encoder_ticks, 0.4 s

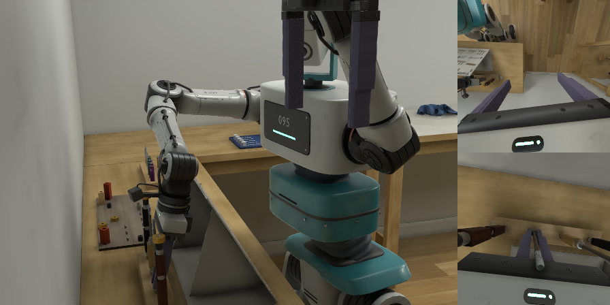R joints 100 4 -110 89 87 -72 -83, 477 23 63, 23 -4 -97, -19 -98 0, 14. L joints 150 5 112 45 29 115 128, 383 485 508, 0 0 -100, 0 100 0, 128. Torso joints 386. Base. Camera 770 1033 635, -41 -87 -27, -90 43 -2
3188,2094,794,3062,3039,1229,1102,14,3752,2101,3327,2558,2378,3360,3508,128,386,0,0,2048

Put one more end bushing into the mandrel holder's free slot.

3189,2095,794,3063,3039,1229,1102,25,3752,2101,3327,2558,2378,3360,3508,128,386,0,0,2048
